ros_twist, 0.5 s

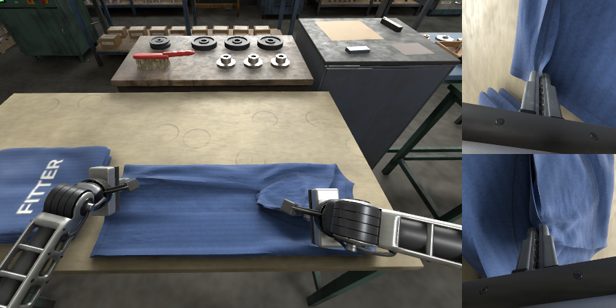R 364 -193 842, 49 0 -87, 87 -1 49, 3. L 465 301 828, 69 0 -72, -72 1 -69, 3. Base. Head 0 49. Camera 118 0 1347, 66 0 -75, 0 -100 0

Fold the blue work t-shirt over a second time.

right_twist: {linear: {x: -0.015, y: 0.000, z: -0.008}, angular: {x: 0.00, y: 0.04, z: 0.00}}
right_gripper: {position: 0.000}
left_twist: {linear: {x: -0.012, y: 0.003, z: -0.001}, angular: {x: 0.00, y: 0.05, z: 0.00}}
left_gripper: {position: 0.000}
cmd_vel: {linear: {x: 0.000, y: 0.000}, angular: {z: 0.000}}
head: {pan: 0.00, tilt: 0.00}
